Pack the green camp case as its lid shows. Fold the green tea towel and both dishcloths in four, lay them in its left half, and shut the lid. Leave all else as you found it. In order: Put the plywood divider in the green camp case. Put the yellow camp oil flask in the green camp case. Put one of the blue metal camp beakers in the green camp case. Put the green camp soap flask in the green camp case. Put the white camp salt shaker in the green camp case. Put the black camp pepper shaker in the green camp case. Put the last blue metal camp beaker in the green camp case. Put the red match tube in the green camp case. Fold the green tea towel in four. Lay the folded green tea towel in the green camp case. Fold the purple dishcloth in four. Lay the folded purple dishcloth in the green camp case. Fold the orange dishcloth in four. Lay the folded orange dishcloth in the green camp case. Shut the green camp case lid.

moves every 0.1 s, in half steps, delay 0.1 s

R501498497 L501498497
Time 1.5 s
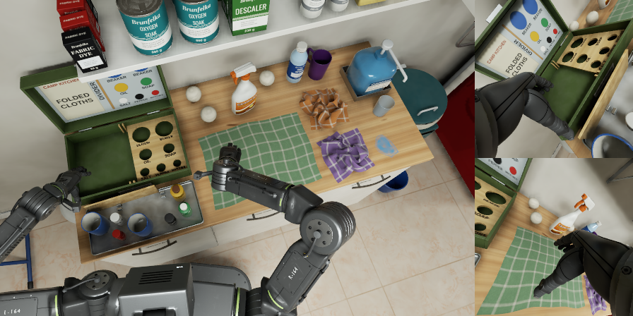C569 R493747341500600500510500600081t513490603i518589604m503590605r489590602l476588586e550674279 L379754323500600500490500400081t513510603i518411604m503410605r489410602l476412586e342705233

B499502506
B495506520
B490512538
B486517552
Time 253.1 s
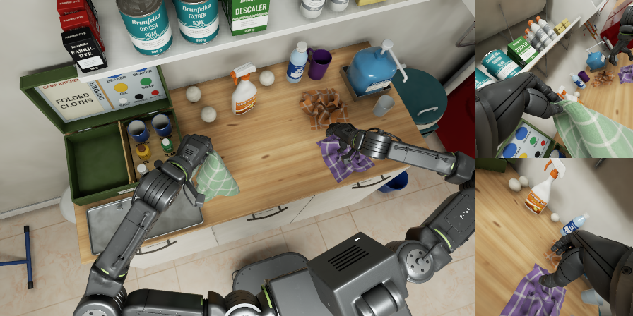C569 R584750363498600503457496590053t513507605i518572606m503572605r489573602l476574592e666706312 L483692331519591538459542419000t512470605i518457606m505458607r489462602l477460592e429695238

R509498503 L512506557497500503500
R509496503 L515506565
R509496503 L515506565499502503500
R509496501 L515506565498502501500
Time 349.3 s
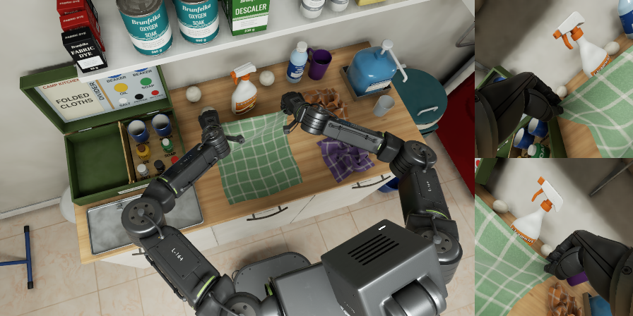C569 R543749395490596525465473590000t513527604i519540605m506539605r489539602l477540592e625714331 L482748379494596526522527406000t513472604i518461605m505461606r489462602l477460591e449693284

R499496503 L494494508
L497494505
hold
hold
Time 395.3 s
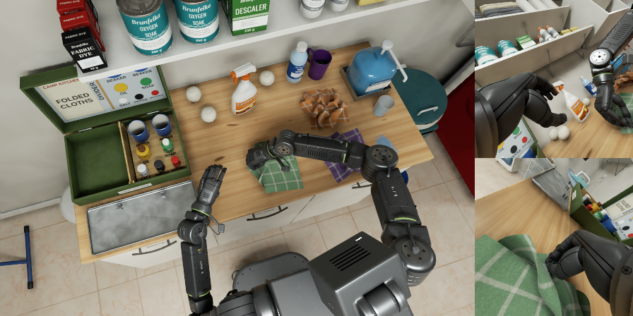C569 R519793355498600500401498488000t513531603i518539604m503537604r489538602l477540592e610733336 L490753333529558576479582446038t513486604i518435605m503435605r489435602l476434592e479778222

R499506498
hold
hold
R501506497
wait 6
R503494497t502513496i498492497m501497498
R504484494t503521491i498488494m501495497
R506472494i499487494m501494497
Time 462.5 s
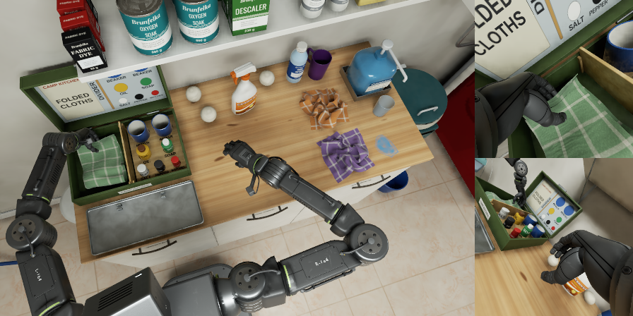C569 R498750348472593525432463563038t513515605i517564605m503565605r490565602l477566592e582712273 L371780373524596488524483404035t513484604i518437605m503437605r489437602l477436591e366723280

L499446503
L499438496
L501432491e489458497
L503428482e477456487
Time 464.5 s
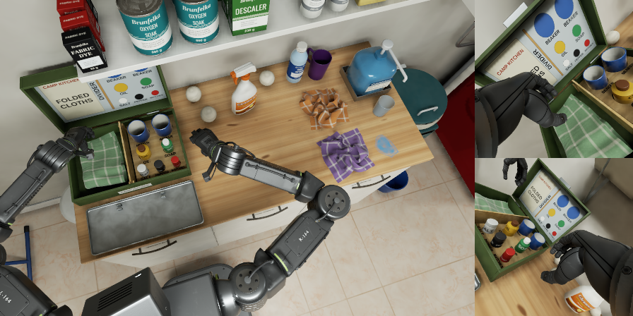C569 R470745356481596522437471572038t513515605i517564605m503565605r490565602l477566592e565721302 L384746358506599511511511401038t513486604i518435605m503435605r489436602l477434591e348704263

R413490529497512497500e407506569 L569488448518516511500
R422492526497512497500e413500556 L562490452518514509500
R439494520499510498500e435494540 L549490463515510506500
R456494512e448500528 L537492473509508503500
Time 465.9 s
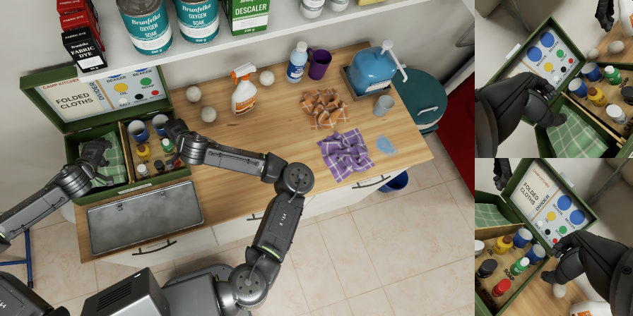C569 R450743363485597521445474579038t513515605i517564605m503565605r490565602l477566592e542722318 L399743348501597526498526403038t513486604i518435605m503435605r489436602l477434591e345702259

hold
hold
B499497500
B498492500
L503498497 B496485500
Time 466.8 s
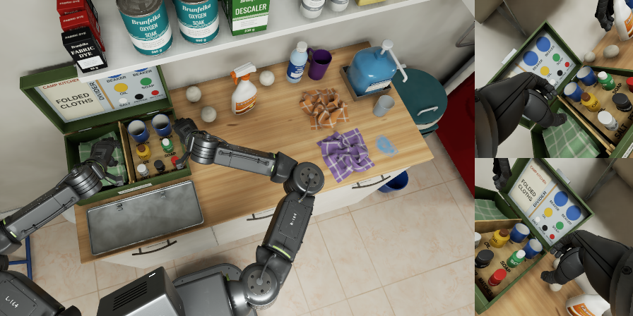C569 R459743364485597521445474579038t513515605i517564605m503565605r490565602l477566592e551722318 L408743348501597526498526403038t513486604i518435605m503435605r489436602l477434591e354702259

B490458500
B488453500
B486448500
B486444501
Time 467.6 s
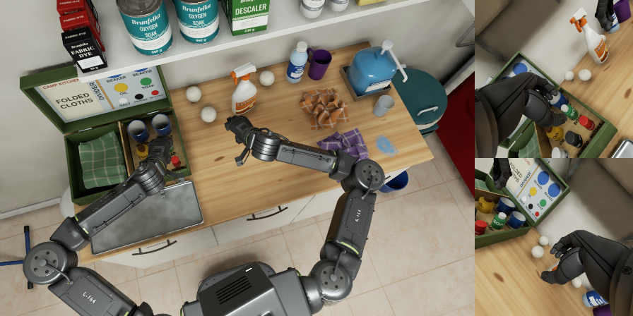C569 R503743366485597521445474579038t513515605i517564605m503565605r490565602l477566592e595722321 L451743350500597526498526403038t513486604i518435605m503435605r489436602l477434591e398702262

B482430500
B482429500
B482429500
B482428500
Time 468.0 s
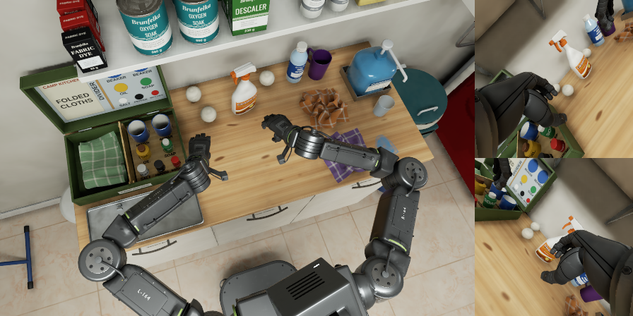C569 R533743368485597521445474579038t513515605i517564605m503565605r490565602l477566592e625722322 L482743352500597526498526403038t513486604i518435605m503435605r489436602l477434591e428702263

B482428500
B482429501
B482431501
B483433500
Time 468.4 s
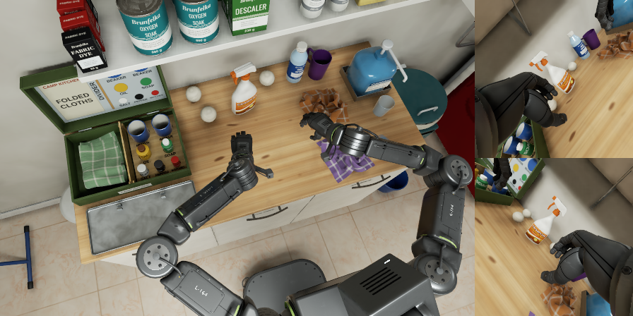C569 R565743370485597521444474579038t513515605i517564605m503565605r490565602l477566592e657722324 L513743354500597526498526403038t513486604i518435605m503435605r489436602l477434591e460702265

B484435500
B484437500
B484440500
B486444500
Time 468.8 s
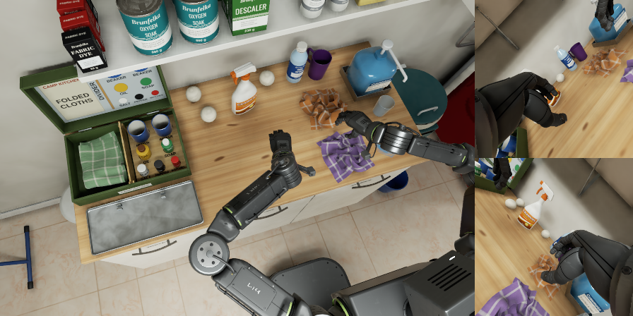C569 R593743372485597521444474579038t513515605i517564605m503565605r490565602l477566592e685722326 L542743356500597526499526403038t513486604i518435605m503435605r489436602l477434591e489702267

B487448500
B488453500
B489458500
R497498497 B491463500
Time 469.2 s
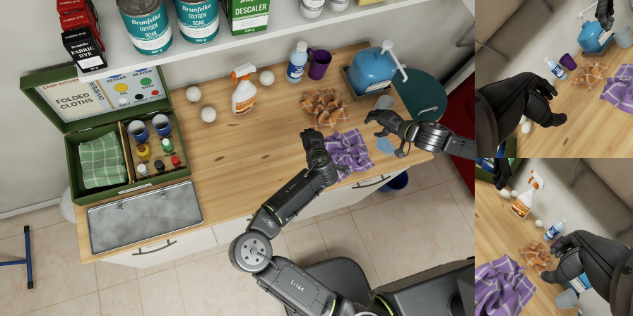C569 R617743373485597521444474579038t513515605i517564605m503565605r490565602l477566592e709722327 L566743357500597526498526403038t513486604i518435605m503435605r489436602l477434591e512702268

B492468500
B493473500
B494479500
B496485501
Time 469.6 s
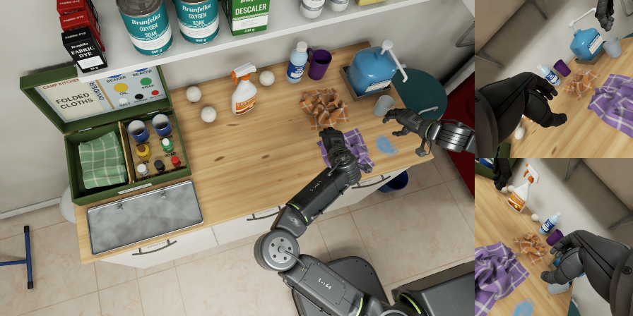C569 R632743374485597521444474579038t513515605i517564605m503565605r490565602l477566592e723722328 L580743358500597526498526403038t513486604i518435605m503435605r489436602l477434591e526702269

B498492501
hold
hold
hold
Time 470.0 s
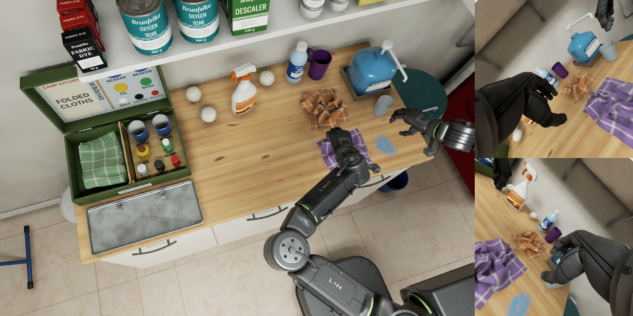C569 R636743374485597521444474579038t513515605i517564605m503565605r490565602l477566592e727722329 L584743358500597526499526403038t513486604i518435605m503435605r489436602l477434591e530702269

hold
hold
hold
hold
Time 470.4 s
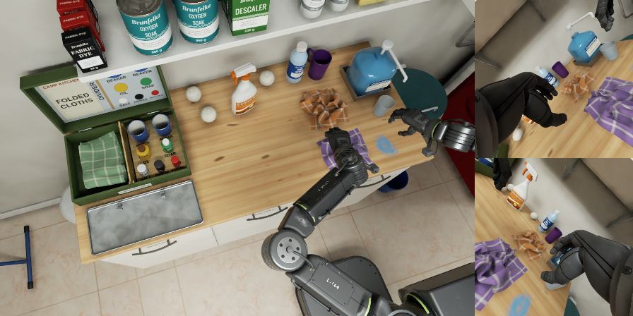C569 R635743374485597521444474579038t513515605i517564605m503565605r490565602l477566592e727722329 L584743358500597526499526403038t513486604i518435605m503435605r489436602l477434591e530702269

hold
hold
R501506497e498508501 L501506497e501508502
R501520497e498522501 L501520497e501522502
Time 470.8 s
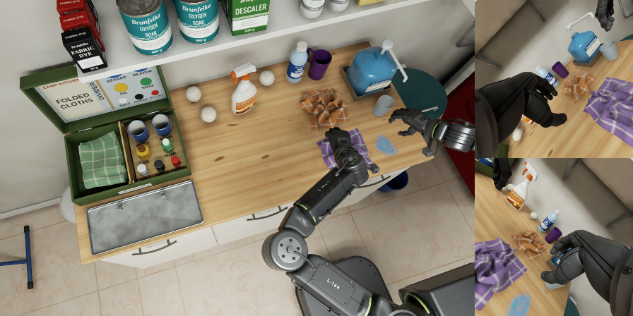C569 R635743374485597521444474579038t513515605i517564605m503565605r490565602l477566592e727722329 L584743358500597526499526403038t513486604i518435605m503435605r489436602l477434591e530702269

R501538497e498538501 L501538497e501538502
R499550498e498550501 L499550498e501550502
R499554498e498554501 L499554498e501554502
R499548498e498550501 L499548498e501552502
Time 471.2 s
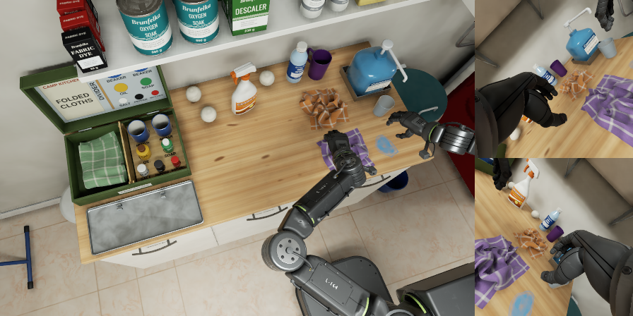C569 R635749374485597521444474579038t513515605i517564605m503565605r490565602l477566592e727727328 L584749358500597526499526403038t513486604i518435605m503435605r489436602l477434591e530707269

R501532497e498538501 L501532497e503538501
hold
hold
hold
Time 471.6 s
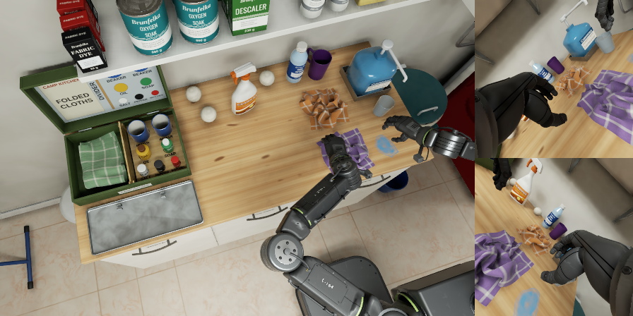C569 R635755374485597521444474579038t513515605i517564605m503565605r490565602l477566592e727734329 L584756358500597526499526403038t513486604i518435605m503435605r489436602l477434591e530714269

hold
hold
R492512509497502499500 L501512510496500499500t500501500i500499500m500499500r500499500l500499500
R484526522494502496500 L504526526492502501500
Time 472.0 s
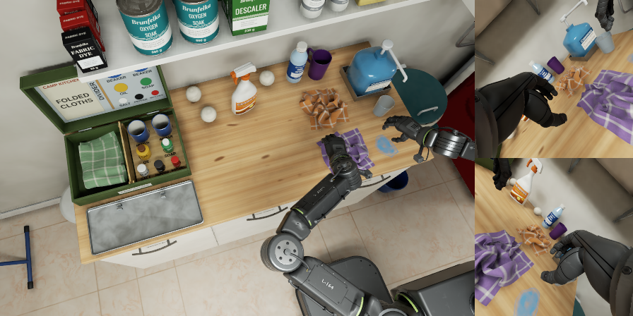C569 R635755374485597521444474579038t513515605i517564605m503565605r490565602l477566592e727734329 L584755358500597526499526403038t513486604i518435605m503435605r489436602l477434591e530714269

R473542538489504493500 L508542544487502500500r500499500
R466554549487504492500 L509552554485504501500
R463558554486504490500 L509558560484504501500
R461560555486504490500 L509560560484504501500
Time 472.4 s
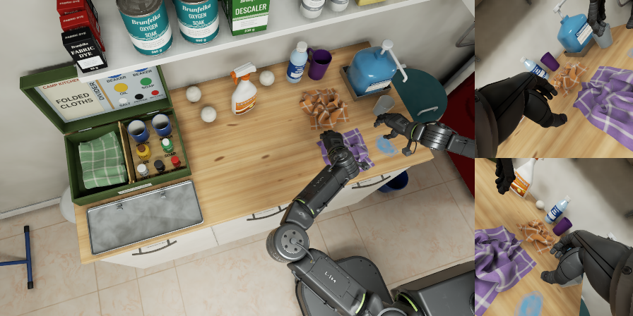C569 R630763381490598515445482582038t513515605i517564605m503565605r490565602l477566592e721736331 L585763365501598518497518402040t513487604i518435605m503434605r489435602l476433591e535716275

R464562552486506490500 L510564558484502501500
R467566547486506490500 L511566553484502501500
R474566536489504491500 L510566543485502501500e554528550
R481562525491502492500 L508562531487502500500
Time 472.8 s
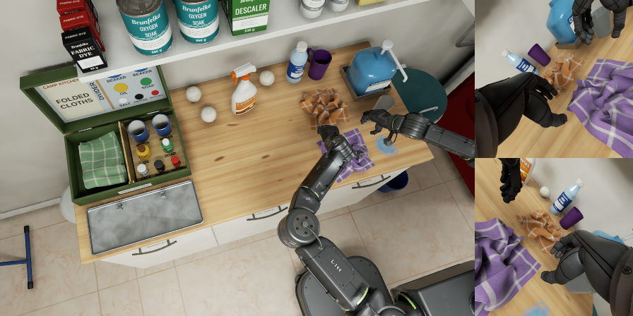C569 R624775390496600505447494584038t513515605i517564605m503565605r490565602l477566592e708739334 L586775376500600507495507400040t513487604i518435605m503434605r489435602l476433591e543721285

R488552514494500496500 L506550519492500501500
R492538507495500497500e475508500 L505538509
R496520501 L501522504498500501500
hold
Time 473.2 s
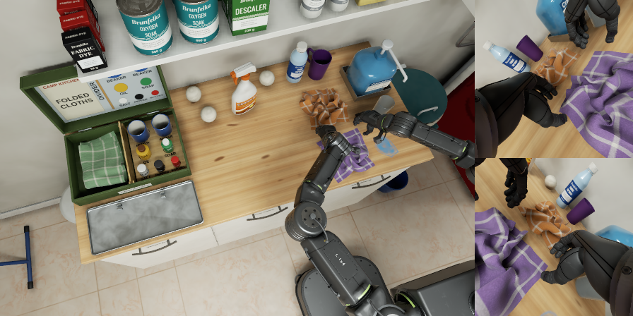C569 R622784393499600501447499585038t513515605i517564605m503565605r490565602l477566592e701742335 L587783379500600501495501400040t513487604i518435605m503434605r489435602l476433591e549725290

R499500498
L501498497
hold
R501500497
R501504497 L502504499
R501512496 L504510499
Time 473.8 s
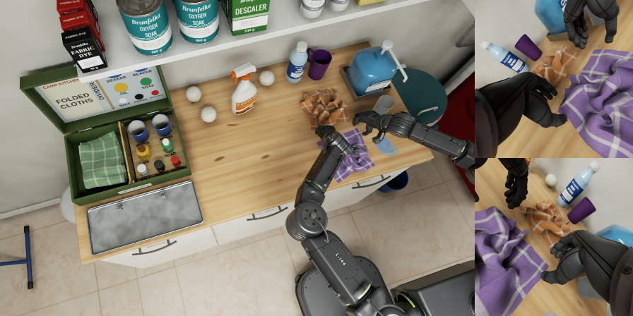C569 R622784393499600501447499585038t513515605i517564605m503565605r490565602l477566592e700741335 L587784380500600501495501400040t513487604i518435605m503434605r489435602l476433591e550726290

R501520496 L506518500
R501524496 L506524500500498500500
R501526496 L507524502
R501522496 L506524500
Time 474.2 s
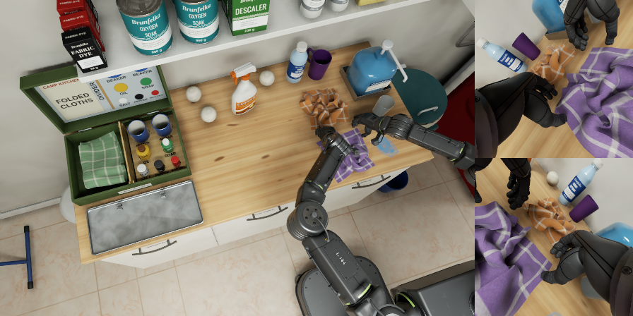C569 R622788393500600501447499585038t513515605i517564605m503565605r490565602l477566592e700743334 L588788380500600501495501400040t513487604i518435605m503434605r489435602l476433591e551727291

R501518496 L506518500
R501512496 L504512499
hold
hold
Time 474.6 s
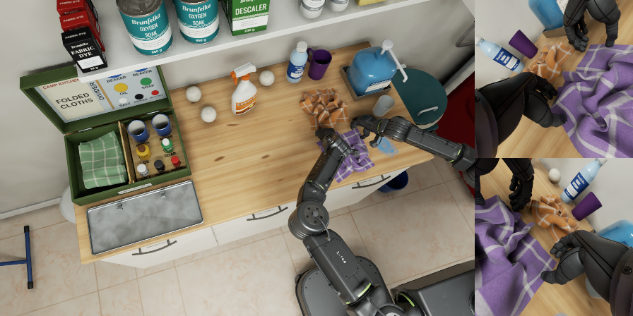C569 R622791393499600501447499585038t513515605i517564605m503565605r490565602l477566592e700745334 L589791381500600501495501400040t513487604i518435605m503434605r489435602l476433591e552729292

hold
R499500498
R499502498 L499502498
R499504498 L499506498
R501506497 L501508497
R501506497 L501508497
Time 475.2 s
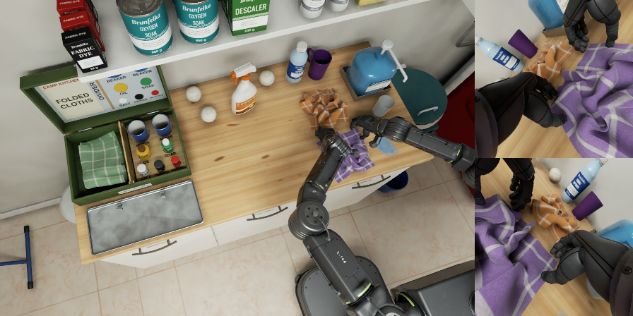C569 R622792393499600501447499585038t513515605i517564605m503565605r490565602l477566592e700745334 L589792381500600501496501400040t513487604i518435605m503434605r489435602l476433591e553730292

R501508497 L501508497
R501508497 L501508496
hold
Rt500498500
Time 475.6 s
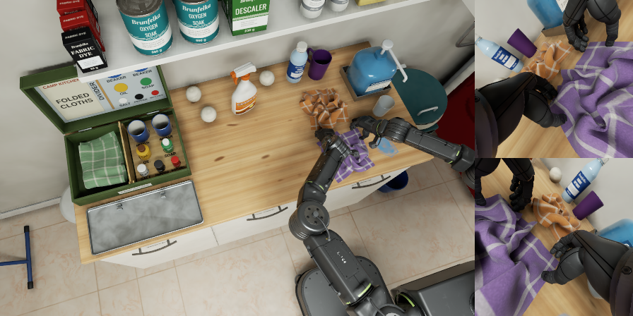C569 R622793392499600501447499585037t512515605i517564605m503565605r490565602l477566592e700746334 L589793380500600501496501400039t512486604i518435605m503434605r489435602l476433591e553731292

R500508500
Lt500502501
hold
Rt501497500 Lt501503501
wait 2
Rt501501501i500497500m500497500r500497500l500497500 Lt501499500i500503500m500503500r500503500l500504500
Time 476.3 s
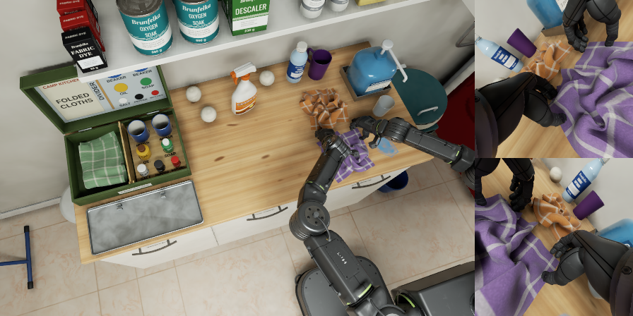C569 R622793392500600500447499585037t512515604i517564605m503565605r490565602l477566592e699746334 L589793380500600501495501400039t512485604i518435605m503434605r489435602l476433591e553731292

Rt501503501i500495500m500495500r500494500l500495500 Lt500496500i500505500m500505500r500505500l500506500
R502508499t500504501i500494500l500495500 Lm500505500r500505500l500506500
Rt501504500i500494500m500495500r500494500l500495500 L500506500t500496500i500505500m500505500r500506500l500506500
Rt501505500i500494500m500495500r500494500l500495500 Lt501496500i500505500m500505500r500506500l500506500
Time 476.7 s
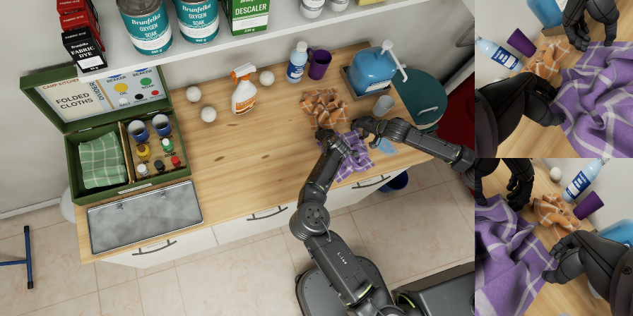C569 R622793392500600500447499585031t512516605i517559605m503560605r490559602l477562592e699746334 L589793380500600500496501400032t512484604i518439605m503439605r489439602l476439591e553731292

R501508502t501505500i500494500m500495500r500494500l500495500 Lt501496500m500505500r500506500l501505500
Rt500506500i500494500m500495500r500494500l500495500 Lt501495500i500505500m500505500r500506500l501505500
Rt500502500i500494500m500495500r500494500l500495500 L500508500i500505500m500506500r500506500l500505500
Ri500494500m500495500r500494500l500495500 Lt501494500i500505500m500506500r500506500l500504500
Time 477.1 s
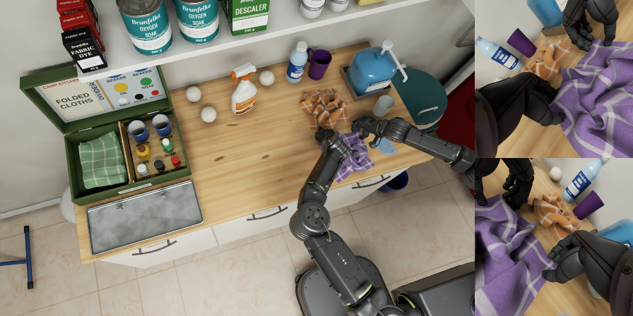C569 R622793392500600500447500585023t512517605i517552606m503554605r490552603l477555592e699746334 L589793380500600500495500400026t512483605i518445605m503445606r489447602l477446591e553731292

R500508500i500494500m500495500r500494500l500495500 Lt501493500i500505500m500506500r500506500l500504500
Ri500493500m500495500r500494499l500495500 Lt501498500i500505500m500506500r500506500l500505500
Ri500493499m500495500r500494499l500495500 L499506503i500505500m500506500r500506500
Ri500493498m500495500r500494500l501495500 Li500505500m500506499r500506499l500505500
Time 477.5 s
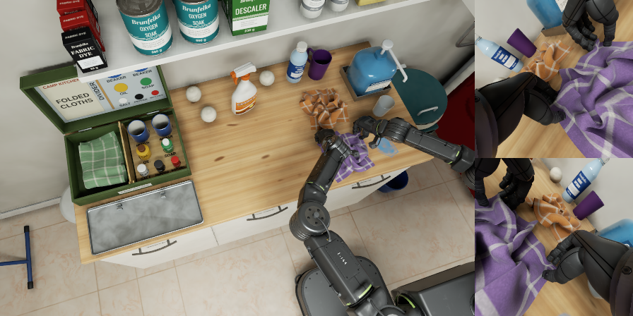C569 R622793392500600501447499585017t512517605i517545606m503548605r490544602l476549592e699746334 L589793380500600500496500400018t512482605i518451605m503452606r489454603l477451592e553731292

Ri500494498m500495500l501495500 L500506500i500505500m500507499r500506499l500505500
Rm500495500r500497500l500495500 Li500506500m500506500r500505500l500505500
R503506501m500494500l500495500 Li500506499m500505500l500505500
Rt501509499i500502500m500499499l500496500 L500508500i500506499
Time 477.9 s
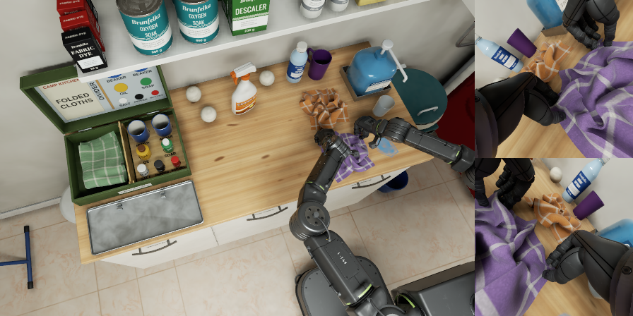C569 R622793392500600500447499585010t512517605i517538604m503541606r490539602l477543592e699746334 L589793380500600501495501400012t512483605i518457606m503460606r489461602l476457592e553731292

Rt501514498i500499500m500499499 Lt500491499i500502499
Rt502517497i500497499m500499499 L500506500t501485498i499503499m501503499l501501500
R500508500m500498499 Lt501482497i499503499m501504498
Rt501510498i499495498m500497499 Lt501485497i500503499
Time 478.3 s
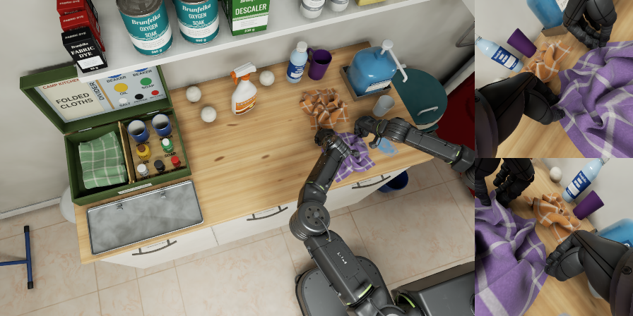C569 R622793392500600501447499585000t513527604i518539604m503539605r490539602l477540592e699746334 L589793380500600501495501400003t513477604i517462604m503462606r489462602l477460592e553731292

Rt501510498i499495498 Lt501487497i500504498
Rm501497499
Rt501510497 L500508500
Ri500494497
hold
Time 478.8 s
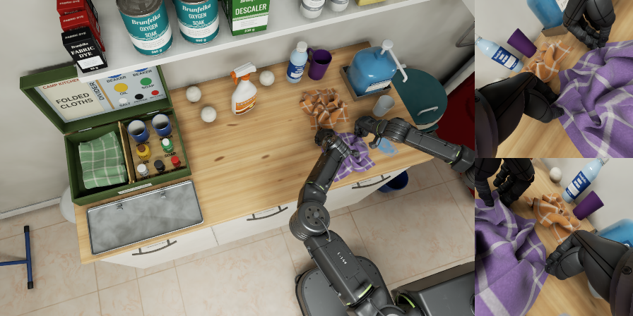C569 R622793392499600501447499585000t512528604i517539604m504539605r490539602l477540592e700746334 L589793380500600501495501400001t513475604i518461604m503461606r489462602l477460592e553731292

hold
R500508500m500496498
L500506500
hold
hold
Rm500496499 L500508500
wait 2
L500506500
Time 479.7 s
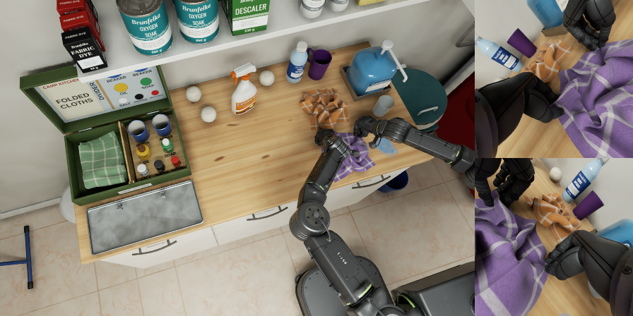C569 R622793392499600501447499585000t513528604i519538604m503538605r490539602l477540592e699746334 L589793380500600501495501400001t513475604i518461604m503461606r489462602l477460592e553731292

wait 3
R503496497t502517494i497491496m501495497 L499494496t502481494i499509496m501506497
R505482496t503525490i497487494m501493496 L498482494t503473489i498513494m501508495
R506470494t503525489 L497468490
R507460489t503525489m500492495 L498460488t503473488i497514493
R506458487i498487493 L499458484t503472488
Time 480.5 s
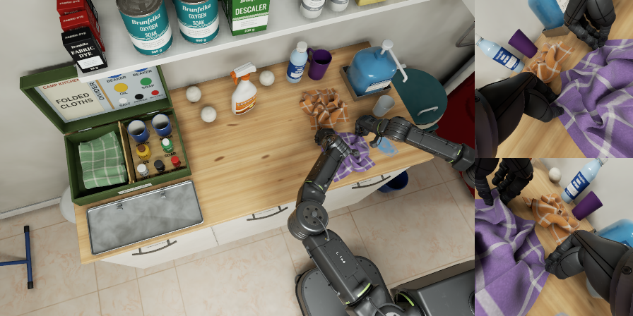C569 R622791393499600501447499585000t513530604i518538604m504538605r490539602l477540592e701745334 L589791380500600501496501400000t513473604i518461604m503461606r489462602l477460592e552730291

R507462489 L498462486
R504474494 L498474492i498515492
L499488496
hold
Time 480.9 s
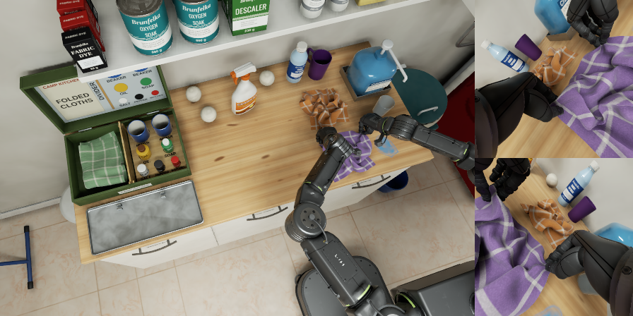C569 R624784391499600501447499585000t513531604i517538604m505539606r490539602l477540592e703743334 L588784378500600501496501400000t513473604i517461605m502461606r489462602l477460592e549726290

hold
hold
hold
R502486493503500501500 L498486492503500501500
R502472487505500503500 L493472485504498501500
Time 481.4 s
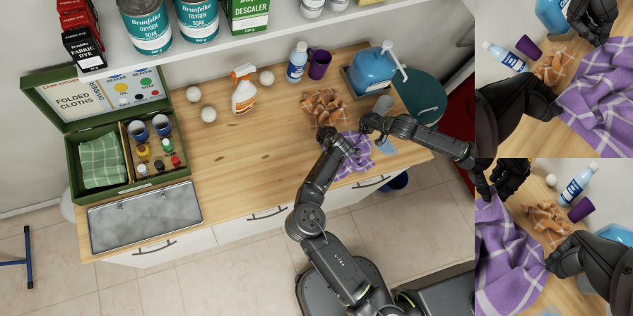C569 R624784391499600501447499585000t513531604i517538604m505539606r490539602l477540592e703742334 L588784378500600501495501400000t513473604i518460605m502461606r489462602l477460592e549726290

R504454480508502504500 L489454478509498501500
R505446475510502505500 L485446473511496501500e471472476
R504440473510502505500 L484440471513496500500e470468474
R502438474511502507500 L482438472512496498500
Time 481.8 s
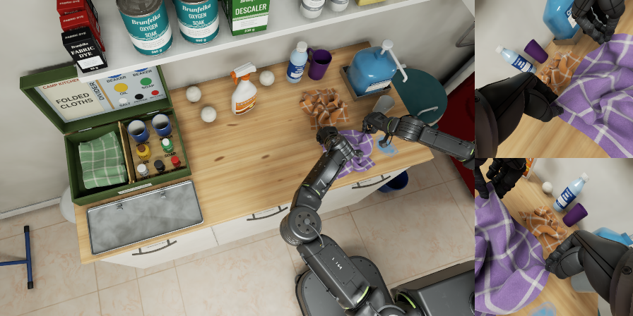C569 R624776388497600506448494585000t513531604i517538604m505539606r490539602l477540592e706741334 L586776375499600506497506400000t513473604i518460605m502461606r489462602l477460592e545723287

R502436474511502507500 L482438472512496498500
R502438474511502507500 L484438471513496500500
R504438473510502505500e519474500 L484438471513496500500
R504436473510502505500 L486438471511496501500
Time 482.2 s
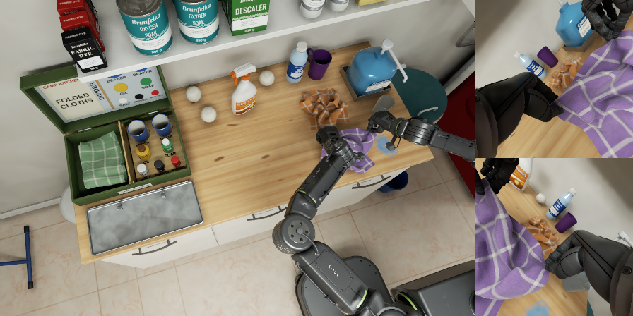C569 R624765384493599512449486585000t513531604i517538604m505539606r490539602l477540592e710738334 L583765371500599514500514401000t513473604i518460605m502461606r489462602l477460592e539718281

R504436473510502505500 L486438471511496501500e477478470
R504436473511502507500 L489436472513496500500e480474471
R502436474511500507500e512470498 L491436471513496500500e482474472
R503436476511500507500e512460498 L493436473513496500500e485478473
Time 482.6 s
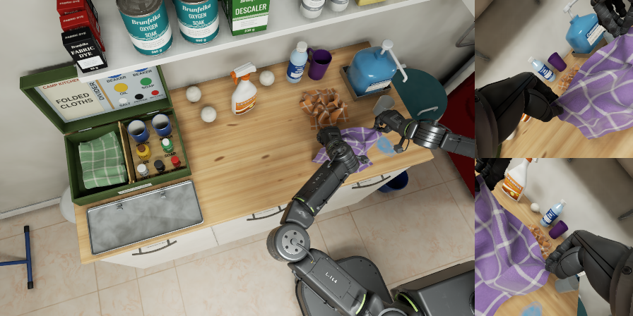C569 R625754380489598519451478584000t513531604i517538604m505539606r490539602l477540592e713733334 L581754366499598522502522402000t513472604i518460605m502461606r489462602l477460592e535714275

R503436476510502505500e512450498 L496436474511496501500e488480477
R503436476510502505500e511446496 L496436474511496501500e488480477
R502434474510500505500e513444494 L498436473511496501500e491480480
R503434476511500507500e513446494 L498436473513496500500e490480476
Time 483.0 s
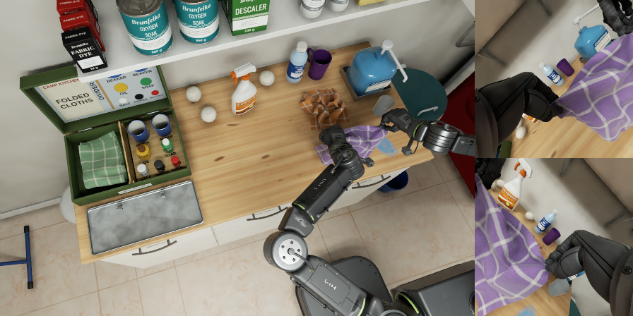C569 R625743376486596525453471583000t513531604i517538604m505539606r490539602l477540592e715725333 L579743362498596528504529404000t513472604i518460605m502461606r489462602l477460592e532710270

R505436475511500507500e510454492 L498436473513496502500
R505436475511502507500e506454492 L498436473513496500500
R503440478510502505500e508456491 L496440476511496501500
R501448479508500506500e506464492 L499448479509496501500
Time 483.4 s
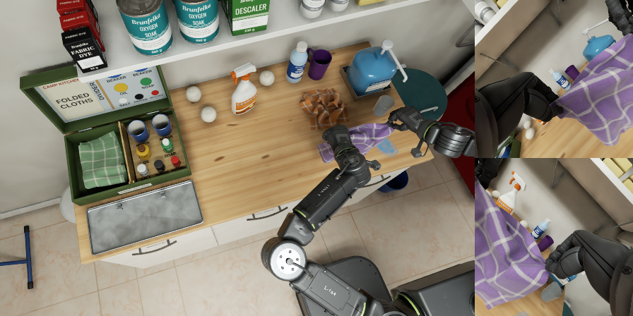C569 R625732372483593532454464581000t513530604i517538604m505539605r490539602l477540592e718716332 L579732358497593536507536407000t513472604i518460605m502461606r489462602l477460592e530706265

R501460485508500504500e504470492 L499458484509498501500
R502470487e502474493 L500470487506498500500
R502482493 L499482492
hold
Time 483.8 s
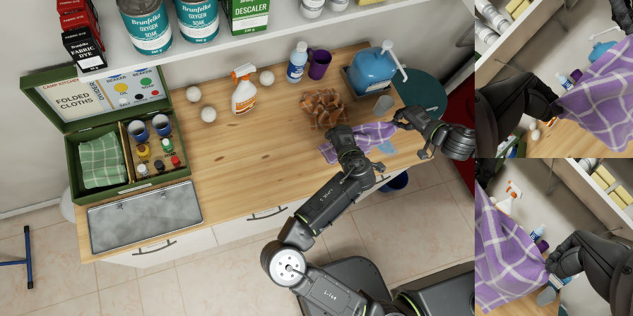C569 R625725370481592535455460580000t513530604i517538604m505539605r490539602l477540592e719709331 L578725356496592540508540409000t513472604i518460605m502461606r489462602l477460592e529704262

hold
hold
hold
hold
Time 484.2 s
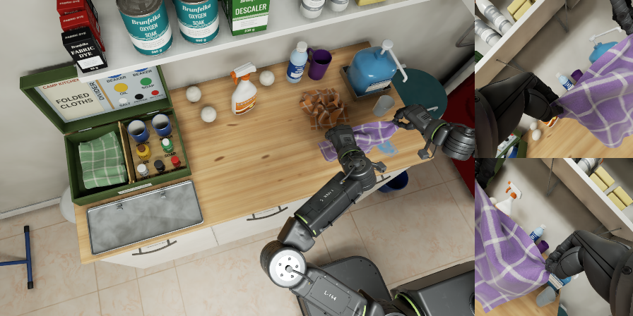C569 R625724370481592535455460580000t513530604i517538604m505539605r490539602l477540592e719708330 L578724356496592540508540409000t513472604i518460605m502461606r489462602l477460592e529704262

hold
L504500499
hold
hold
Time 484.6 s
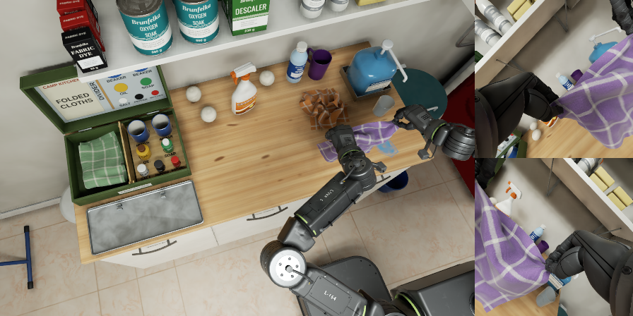C569 R625724370481592535455460580000t513530604i517538604m505539605r490539602l477540592e719708330 L579724356496592540508540409000t513472604i518460605m502461606r489462602l477460592e529704262

L501498497
hold
hold
hold
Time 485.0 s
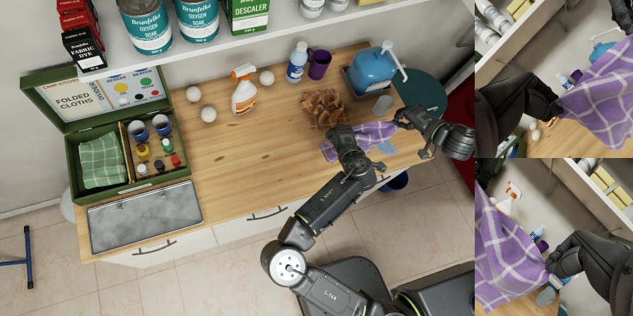C569 R625724370481592535455460580000t513530604i517538604m505539605r490539602l477540592e719708330 L579724356496592540508540409000t513472604i518460605m502461606r489462602l477460592e530704262

hold
hold
hold
hold
